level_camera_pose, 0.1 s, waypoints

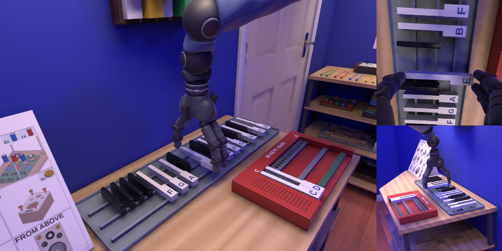R 16 372 601, 0 100 0, 72 1 -70, 139, tips 0 -81 177, 15 80 179, -15 81 179. Base. Camera 438, -1 43 90, 100 3 0
R504593400500600500572501430139t500500500i500500500m500500500 B500500500

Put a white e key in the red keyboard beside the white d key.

R509590397500600500572500430125t500510502i500493501m500492502
